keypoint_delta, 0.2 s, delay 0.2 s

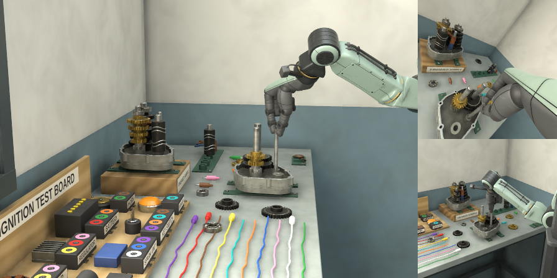R 176 289 1507, -7 99 9, -48 -11 87, 0, tips 20 43 149, 22 66 150, 8 54 76, -14 52 68. Base. Camera 457, 0 21 98, 100 0 0

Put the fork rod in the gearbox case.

R500509500t504520493i503482493m500500500r500500500 B500500500
